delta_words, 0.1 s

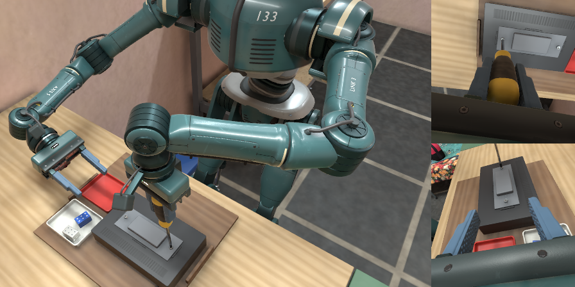R -287 639 499, 77 37 -51, -56 1 -83, 66. L -98 563 370, -1 100 -1, -77 0 63, 29. Base. Camera 773, 0 72 69, 100 0 0

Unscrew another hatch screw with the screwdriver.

R right 0 L right 2 down 2 near 1 ccw 27 close 28 B500500500
